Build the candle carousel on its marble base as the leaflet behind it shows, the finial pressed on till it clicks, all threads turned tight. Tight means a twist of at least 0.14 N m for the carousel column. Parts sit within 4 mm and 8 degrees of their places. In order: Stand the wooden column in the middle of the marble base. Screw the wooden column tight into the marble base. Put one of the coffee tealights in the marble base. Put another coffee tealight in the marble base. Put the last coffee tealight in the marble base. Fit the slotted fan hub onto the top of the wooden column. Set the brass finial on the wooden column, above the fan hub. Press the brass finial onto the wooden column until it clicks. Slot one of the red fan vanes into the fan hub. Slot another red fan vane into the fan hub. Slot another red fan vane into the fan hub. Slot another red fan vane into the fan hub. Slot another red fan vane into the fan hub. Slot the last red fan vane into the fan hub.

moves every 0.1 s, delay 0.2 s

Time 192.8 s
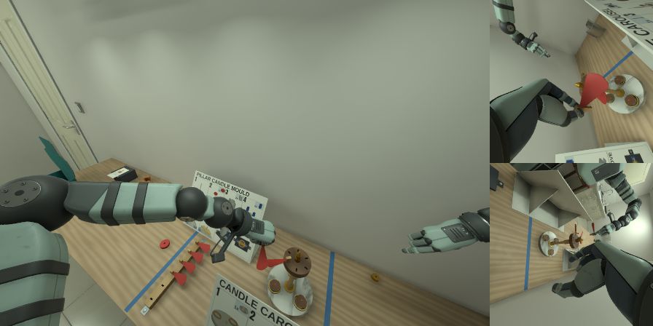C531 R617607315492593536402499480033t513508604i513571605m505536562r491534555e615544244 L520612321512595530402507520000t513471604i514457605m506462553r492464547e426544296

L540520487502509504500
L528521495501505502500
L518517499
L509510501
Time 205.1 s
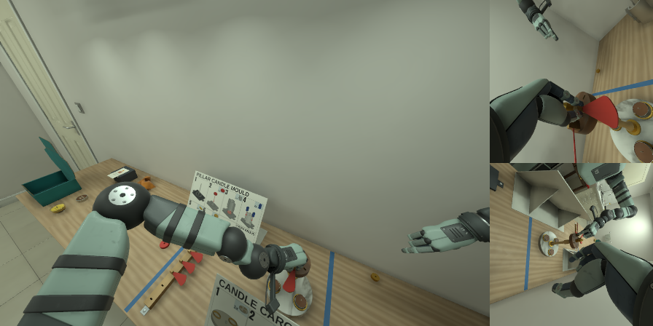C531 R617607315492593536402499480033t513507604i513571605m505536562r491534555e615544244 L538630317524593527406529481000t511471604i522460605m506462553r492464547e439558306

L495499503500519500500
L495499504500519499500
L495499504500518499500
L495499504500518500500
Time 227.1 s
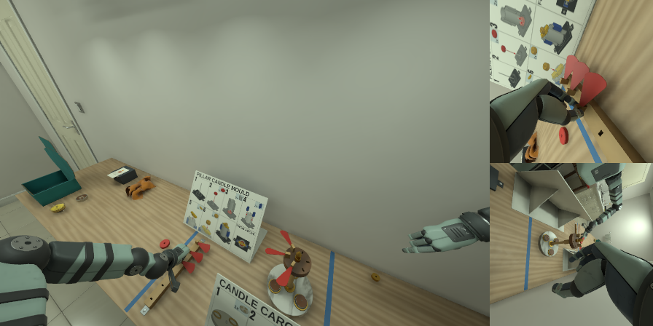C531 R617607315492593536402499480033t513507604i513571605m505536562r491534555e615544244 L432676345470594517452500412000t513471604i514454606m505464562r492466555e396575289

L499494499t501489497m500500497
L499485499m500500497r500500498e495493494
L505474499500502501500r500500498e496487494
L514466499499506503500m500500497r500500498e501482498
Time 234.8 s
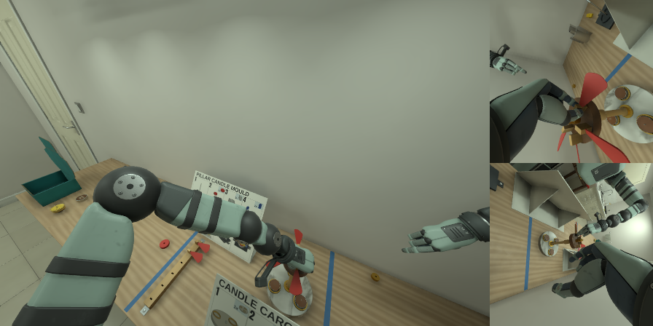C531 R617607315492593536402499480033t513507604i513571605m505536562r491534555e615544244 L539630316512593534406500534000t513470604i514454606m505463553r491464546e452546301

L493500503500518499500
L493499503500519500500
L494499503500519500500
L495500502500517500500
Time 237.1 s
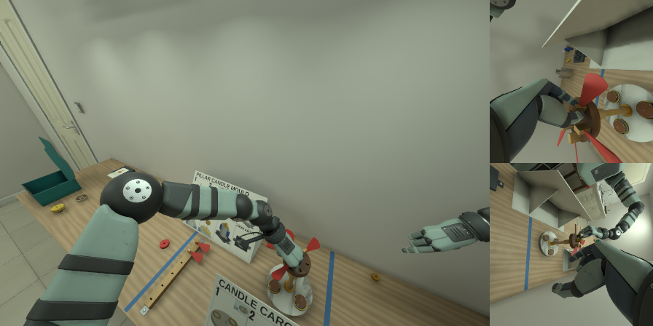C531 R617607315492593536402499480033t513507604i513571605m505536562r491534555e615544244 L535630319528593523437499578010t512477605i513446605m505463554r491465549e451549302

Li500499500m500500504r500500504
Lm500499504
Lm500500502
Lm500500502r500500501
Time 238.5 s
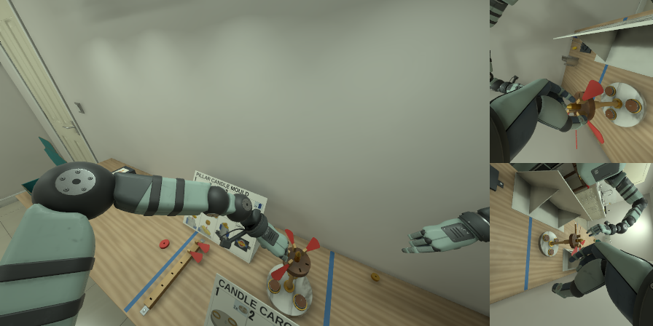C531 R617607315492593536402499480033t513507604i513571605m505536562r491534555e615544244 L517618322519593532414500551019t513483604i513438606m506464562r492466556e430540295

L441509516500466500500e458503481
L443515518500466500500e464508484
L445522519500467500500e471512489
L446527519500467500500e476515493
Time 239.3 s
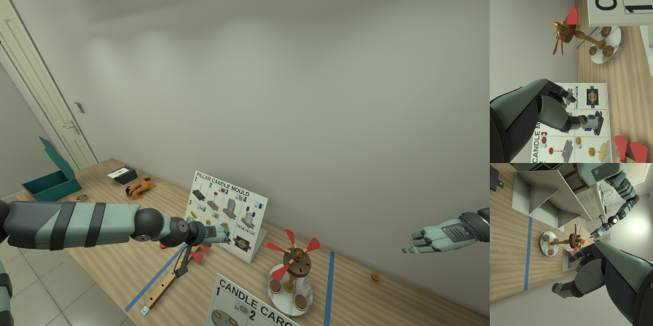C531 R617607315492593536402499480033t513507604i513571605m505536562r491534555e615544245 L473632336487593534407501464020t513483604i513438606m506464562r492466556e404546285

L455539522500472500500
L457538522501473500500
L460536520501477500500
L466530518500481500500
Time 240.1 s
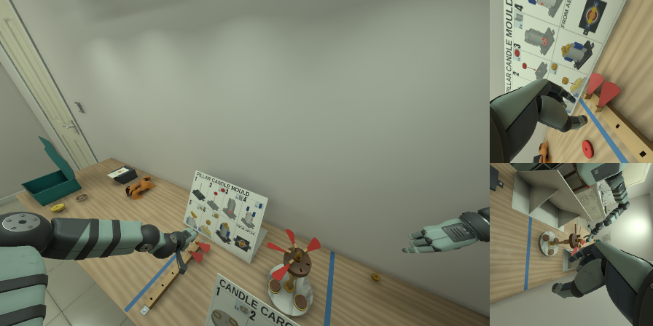C531 R617607315492593536402499480033t513507604i513571605m505536562r491534555e615544244 L439660352468593518451500413020t513483604i513438606m506464562r492466556e403563291

L497501501500499500500
hold
hold
hold
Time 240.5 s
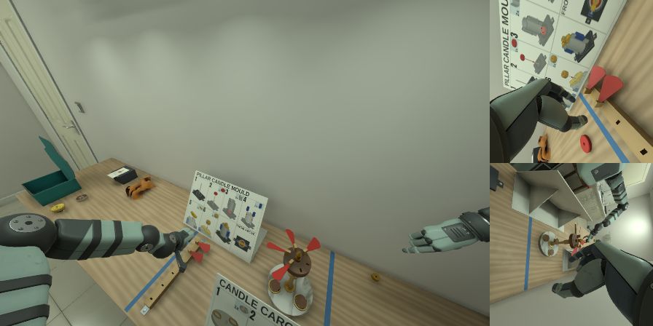C531 R617607315492593536402499480033t513507604i513571605m505536562r491534555e615544244 L437662353468593517453500412020t513483604i513438606m506464562r492466556e403564292

hold
hold
L500499498
hold
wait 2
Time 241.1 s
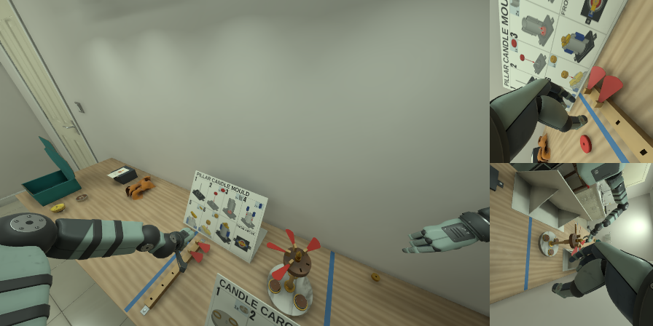C531 R617607315492593536402499480033t513507604i513571605m505536562r491534555e615544244 L438661353468593517453500412020t513483604i513438606m506464562r492466556e403564292

L500507501t500496500i500505500
L499515503500501499500t500494500i500506500
L499522504499501498500i500506500
L499524504t500495500i500506500e504518507
L499522503t500496500i501506500e505517507
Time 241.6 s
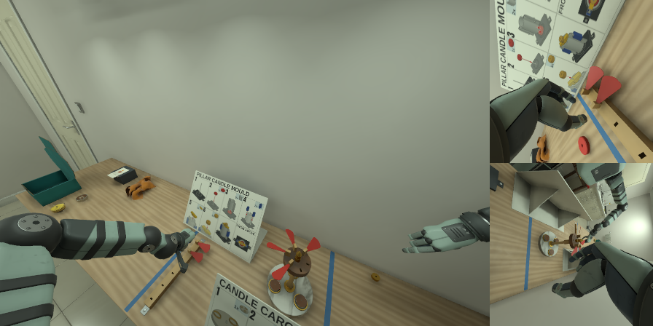C531 R617607315492593536402499480033t513507604i513571605m505536562r491534555e615544244 L438666354468593517452500412014t513479605i513443606m506464562r492466556e404567294

L500518501t500496500i501506500e505515506
L500514500t500496500i501507500
L500509500t500496500i500506500
L499504500t500495500i501507500
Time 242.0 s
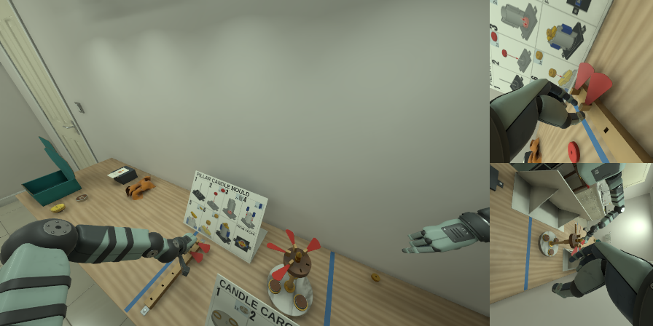C531 R617607315492593536402499480033t513507604i513571605m505536562r491534555e615544244 L438675355469594517452500412005t513475605i514449606m506464562r492466556e406574296

Lt500495500i501506499
Lt500495500i500502499
Lt500496499i500506498
Lt500493497i501511496m500500498r500500498
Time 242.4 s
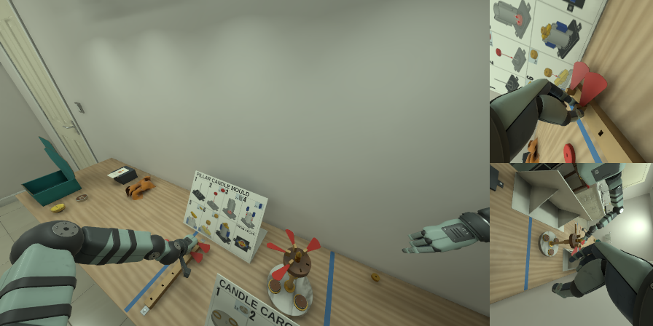C531 R617607315492593536402499480033t513507604i513571605m505536562r491534555e615544244 L438676355469594517452500412000t513471605i514453606m506464562r492466556e406575297

Lt501489496i503515495m500500497
Lr500500497
Lm500500497
L499498498m500500497r500500498
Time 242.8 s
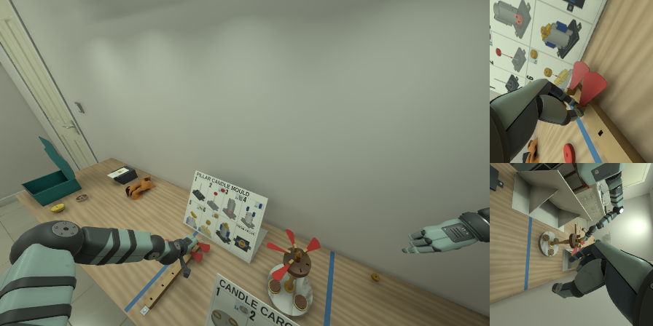C531 R617607315492593536402499480033t513507604i513571605m505536562r491534555e615544244 L438676355469594517452500412000t513470604i514454606m506463560r492466554e406575296

L499490498r500500498
L501480498499502500500
L509469497499507501500t500490496i500514494m500500497r500500498
L518463494498512502500
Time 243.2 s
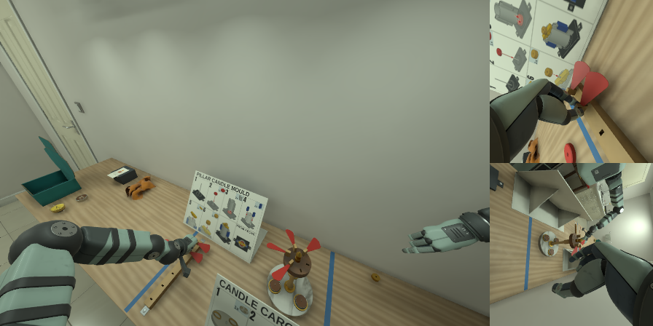C531 R617607314492593536402499480033t513507604i513571605m505536562r491534555e615544244 L438675355469594517452500412000t514470605i516454606m506463557r492466552e406574296

L528457492497515504500t503489496r500500498
L536453490496516505500e513466498
L540451488496517505500i501511495m500499499r500499498
L541452486497517504500
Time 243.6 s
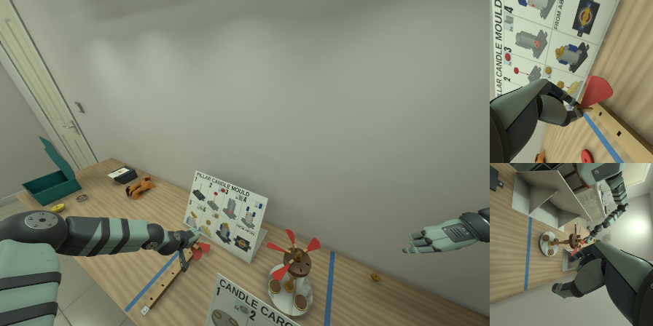C531 R617607315492593536402499480033t513507604i513571605m505536562r491534555e616544244 L445661354469593519440496420000t512471604i515456606m506463554r492466550e406563294

L542453484498516504500
L543455481498516504500
L543458480498515503500m500500499r500499499
L544460479498515502500e522475494
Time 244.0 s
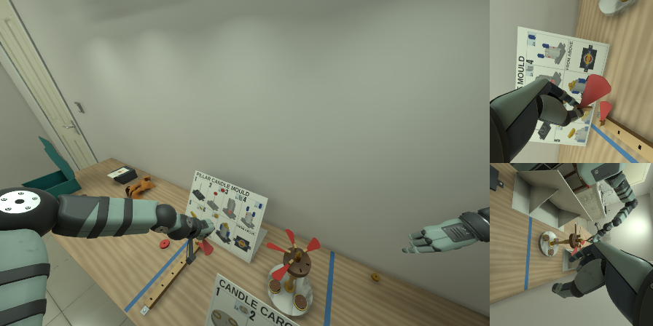C531 R617607315492593536402499480033t513507604i513571605m505536562r491534555e615544244 L462641349468592522423489437000t513471604i515455605m506462553r492465548e413548292

L545462478499515501500e522478494
L546465477499514501500e524480494
L547468475500514500500
L549470473500513499500
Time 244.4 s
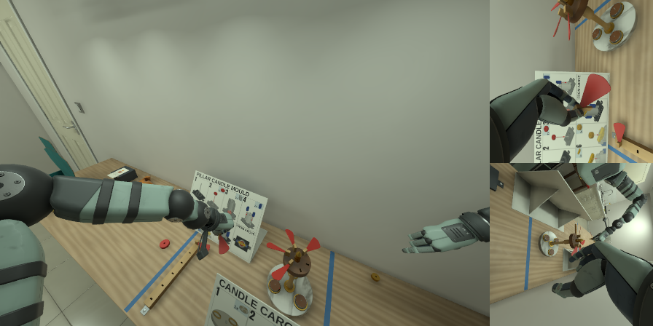C531 R617607315492593536402499480033t513507604i513571605m505536562r491534555e615544244 L481624341470592527412485456000t513471604i515455605m506462553r492464547e422536289

L550474471500513498500
L551479471500512497500
L552486471500512496500
L553493470499511495500t504488496i501511496r500499500e531500505
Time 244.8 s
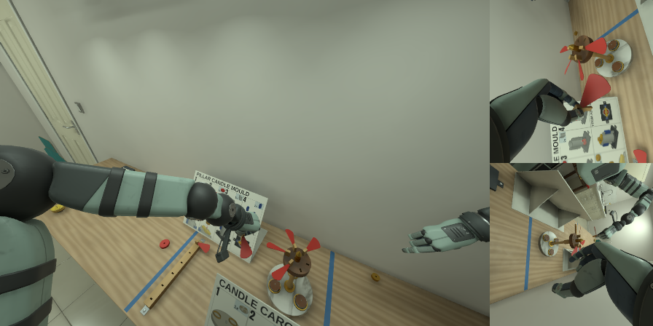C531 R617607315492593536402499480033t513507604i513571605m505536562r491534555e615544245 L505610329478592533404486476000t513471604i515455605m506462553r492464547e436527286

L553503472499509494500e534506510
L551512476499507494500e536511512
L545521482499506494500
L536526489499504495500
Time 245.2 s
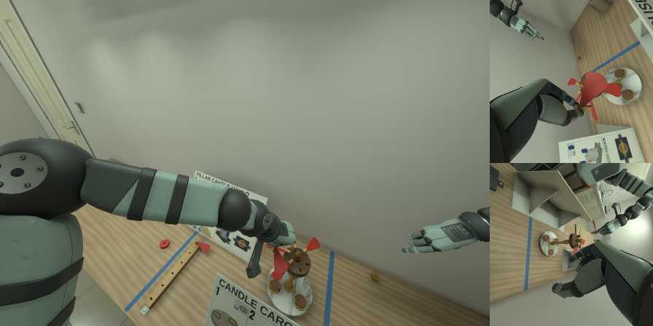C531 R617607315492593536402499480033t513507604i513571605m505536562r491534555e615544245 L525609319487593534401491488000t514470604i514455606m506462552r492464547e446528287

L524525496
L514520500t500489496
L506512501500500499500
L502506501
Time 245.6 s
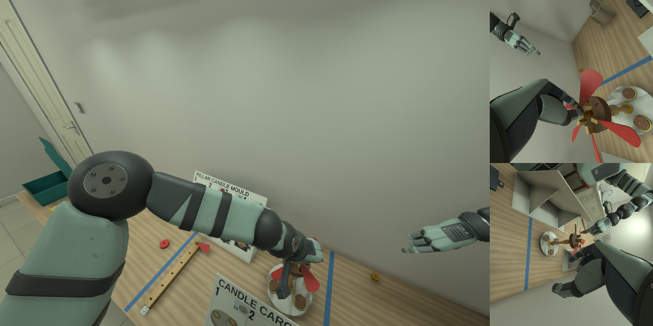C531 R617607315492593536402499480033t513507604i513571605m505536562r491534555e615544244 L542619314495594534400497494000t515470604i514455606m506462552r492463547e461535292

L500502500
hold
hold
hold
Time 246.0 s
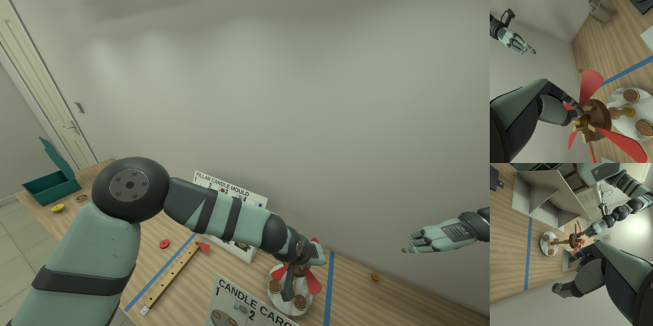C531 R617607315492593536402499480033t513507604i513571605m505536562r491534555e615544244 L543622315496594534400497494000t514470604i514454606m506462552r492463547e462537293

hold
L498499499
L497499499
hold
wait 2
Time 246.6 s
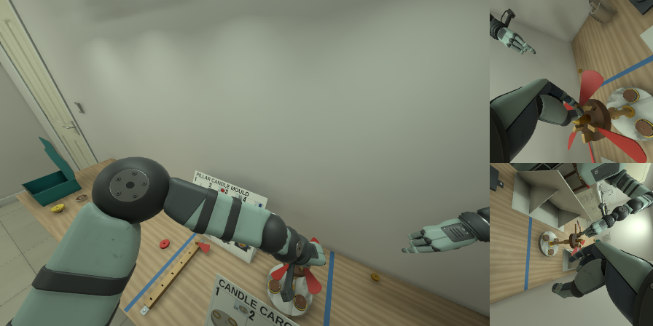C531 R617607315492593536402499480033t513507604i513571605m505536562r491534555e615544244 L543622315496594534400497494000t514470604i514454606m506462552r492463547e462537293

L498500501500506498500
L497502502500510497500t500490497i502513495
L496502502500510497500
L497502501500507499500
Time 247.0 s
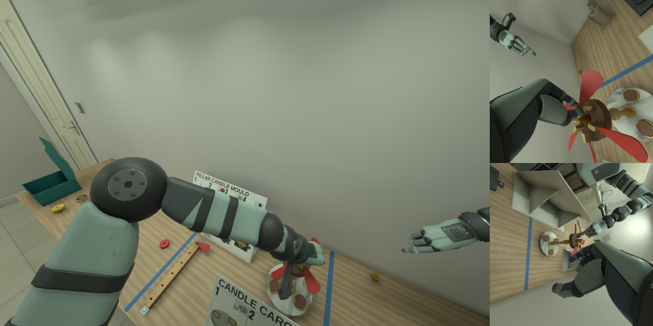C531 R617607315492593536402499480033t513507604i513571605m505536562r491534555e614544245 L543622316499594534400499500000t514470604i514454606m506462552r492463547e460537294

L498501499
hold
L499500499500500499500
L499500499
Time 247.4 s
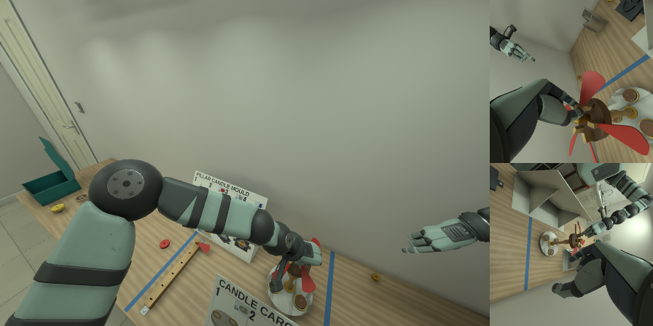C531 R617607315492593536402499480033t513507604i513571605m505536562r491534555e615544244 L542623316503594533400500508000t514471604i514455606m506462552r492463547e457539296

hold
hold
hold
hold
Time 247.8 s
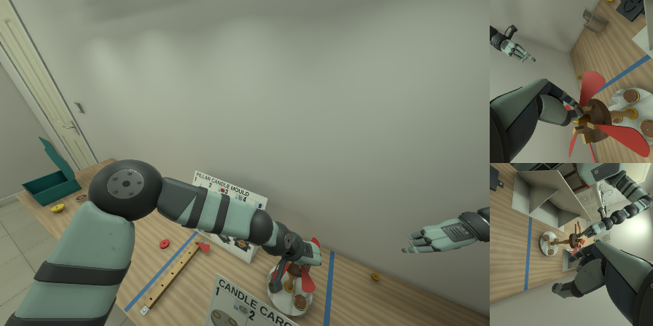C531 R617607315492593536402499480033t513507604i513571605m505536562r491534555e615544244 L542624316504594533400501508000t514471604i514455606m506462552r492463547e457540296

L500501498500497501500
L501502498499495501500
L501502499
L500502499500498500500
L499503499
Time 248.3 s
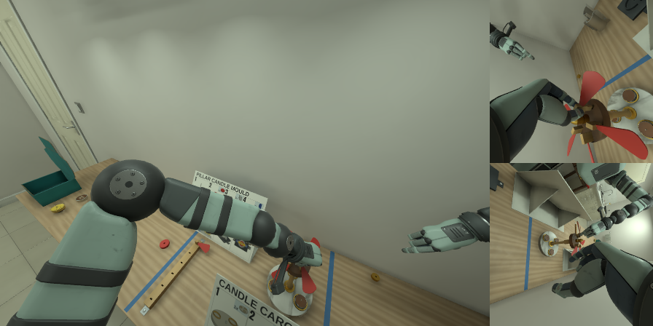C531 R617607315492593536402499480033t513507604i513571605m505536562r491534555e615544244 L543624316501594533400500504000t514471604i514455606m506462552r492463547e459539296

L498503499
L498503499
L499502499
L499502499
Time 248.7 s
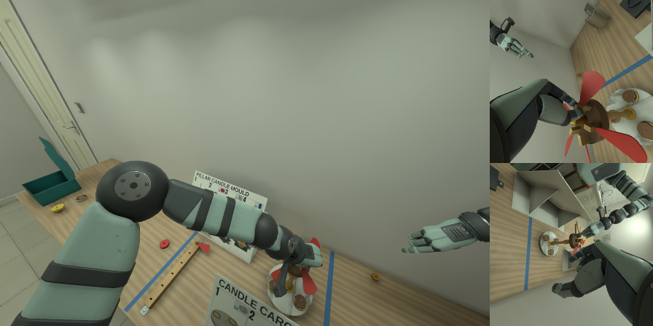C531 R617607315492593536402499480033t513507604i513571605m505536562r491534555e615544244 L543626316501594533400500503000t514471604i514455606m506462552r492463547e459540296

hold
hold
Lt499489496
hold
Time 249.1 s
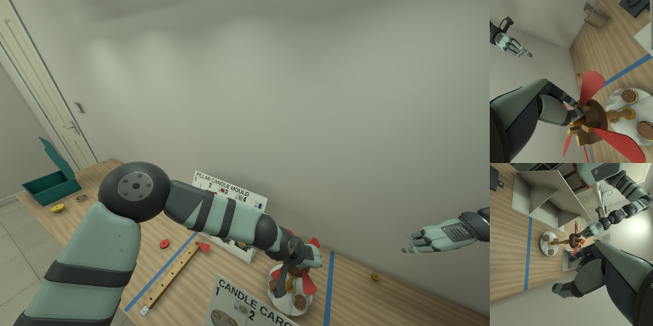C531 R617607315492593536402499480033t513507604i513571605m505536562r491534555e615544244 L543627316501594533400500503000t514471604i514455606m506462552r492463547e460541297

hold
hold
hold
hold
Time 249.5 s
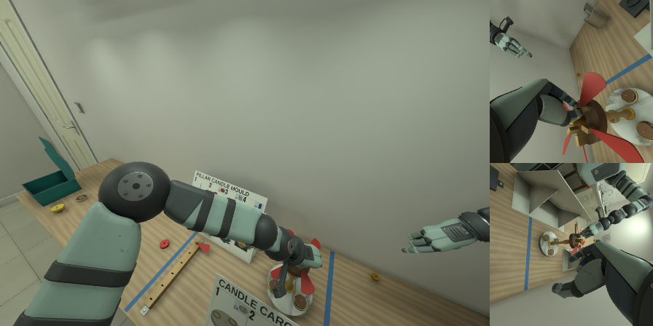C531 R617607315492593536402499480033t513507604i513571605m505536562r491534555e615544244 L543627316501594533400500503000t512470604i514455606m506462552r492463547e460541297

L499502499501499500500
L499505498502498499500
L498507498502497499500
L498506498502497499500t502489496
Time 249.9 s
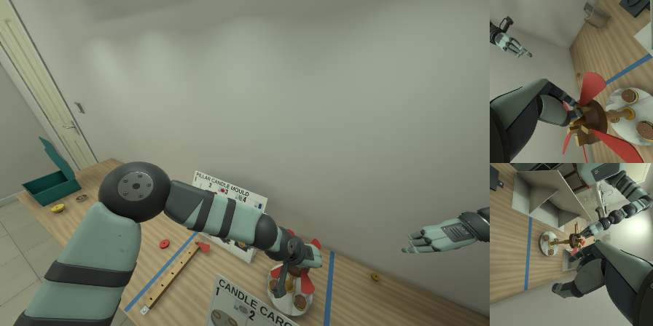C531 R617607315492593536402499480033t513507604i513571605m505536562r491534555e615544244 L543627316501594533400500502000t512470604i514455606m506462552r492463547e460541296

L498504499501498499500
L499503499500500499500
L497500499500505500500
L495500499500511500500
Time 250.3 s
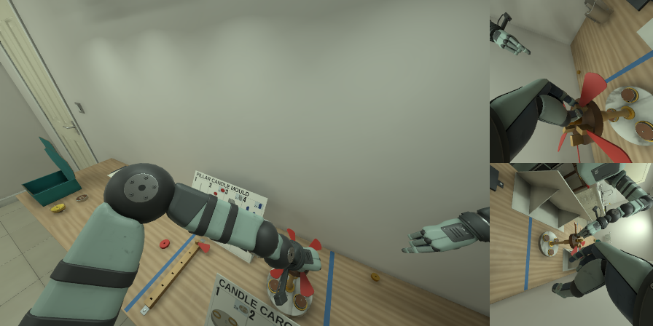C531 R617607315492593536402499480033t513507604i513571605m505536562r491534555e615544245 L543629316501594535400502498000t512470604i514455606m506462552r492463547e461542297

L494499499500515499500e485508508
L493499500500518499500e484509508
L492499500501519500500e486508506
L492499500501519500500e489507505
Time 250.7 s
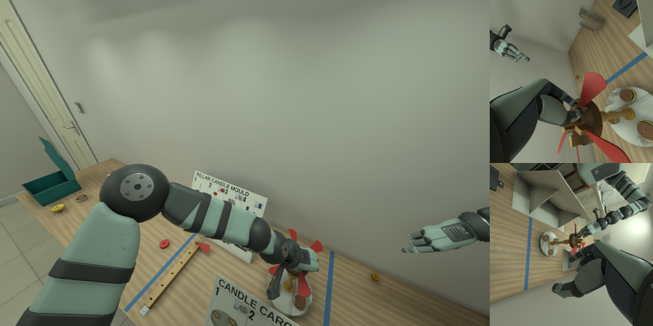C531 R617607315492593536402499480033t513507604i513571605m505536562r491534555e615544245 L542630316506594535401502511000t512470604i514455606m506462552r492463547e457543299

L493499501500519500500
L493499502500518500500
L493499502500518500500
L493499502500518500500
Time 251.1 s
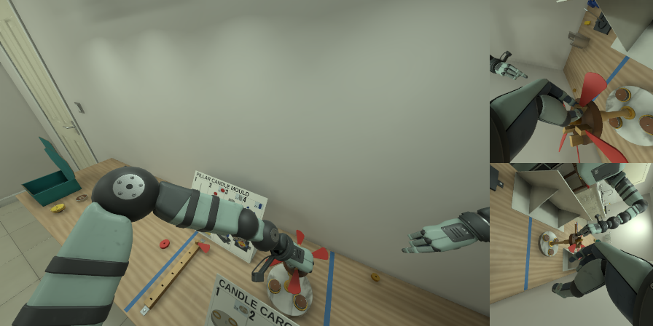C531 R617607315492593536402499480033t513507604i513571605m505536562r491534555e615544244 L539630316516593532409501541000t512470604i514455606m506462552r492463547e451546301

L493499502500519500500
L494499503500519500500
L494500503500519500500
L495500503500518500500
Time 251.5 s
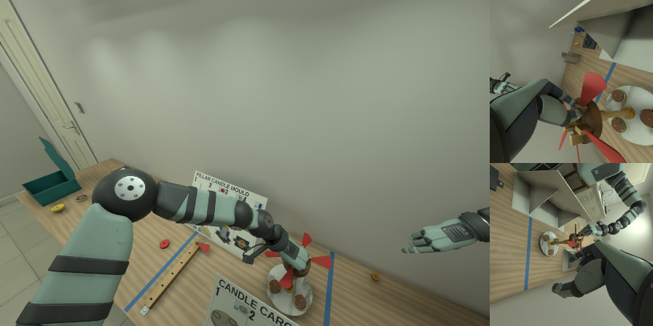C531 R617607315492593536402499480033t513507604i513571605m505536562r491534555e615544244 L537629317523593527421501561000t512470604i514455606m506462552r492463547e451547302

L495499503500517500500
L495499503500514500500
L496499502500510500500
L497500500500507500500t502489497
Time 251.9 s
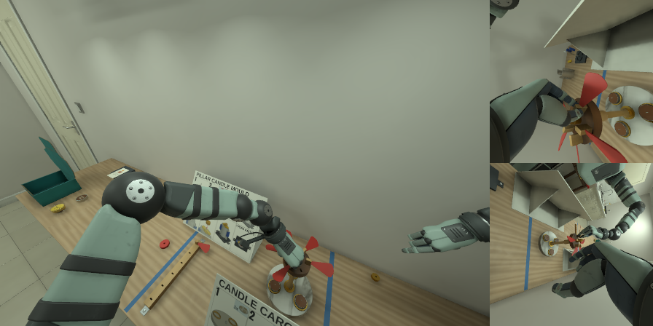C531 R617607315492593536402499480033t513507604i513571605m505536562r491534555e615544244 L536630318529594520439502579000t512470604i514455606m506462552r492463547e453549302

hold
hold
L499499500
hold
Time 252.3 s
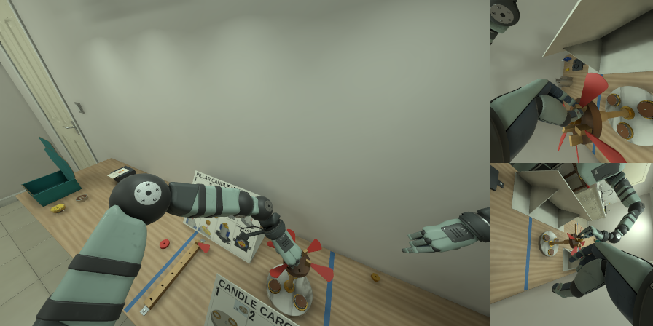C531 R617607315492593536402499480033t513507604i513571605m505536562r491534555e615544244 L535630319531594517449502586000t512470604i514455606m506462552r492463547e455550303

hold
hold
hold
hold
hold
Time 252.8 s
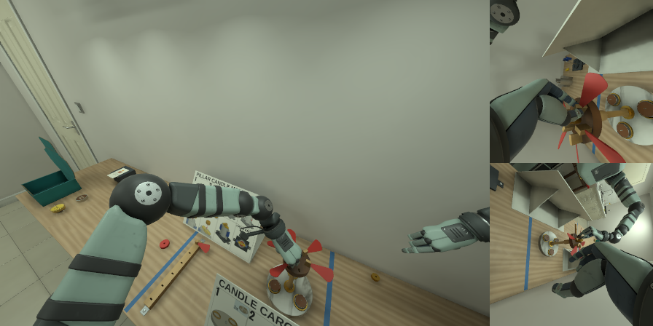C531 R617607315492593536402499480033t513507604i513571605m505536562r491534555e615544244 L535630319531594517448502586000t513470604i514455606m506462552r492463547e455550303

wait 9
Lt503489496
hold
hold
hold
hold
